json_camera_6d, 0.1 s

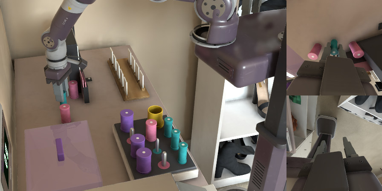R 380 -294 1413, 1 84 55, 69 -40 60, 56. L -285 0 1401, 1 83 55, 29 -53 80, 25. Base. Camera 1616, 0 -83 -56
{"right": {"position": [0.380, -0.294, 1.413], "rotation": [-0.723, -0.375, 0.580, 0.691, -0.400, 0.602], "gripper": 0.056}, "left": {"position": [-0.285, 0.000, 1.401], "rotation": [-0.957, -0.154, 0.244, 0.289, -0.533, 0.795], "gripper": 0.025}, "base": [0.000, 0.000, 0.000]}

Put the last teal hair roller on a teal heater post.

{"right": {"position": [0.380, -0.294, 1.413], "rotation": [-0.723, -0.376, 0.580, 0.691, -0.400, 0.602], "gripper": 0.056}, "left": {"position": [-0.282, -0.025, 1.381], "rotation": [-0.957, -0.153, 0.245, 0.289, -0.533, 0.795], "gripper": 0.000}, "base": [0.000, 0.000, 0.000]}
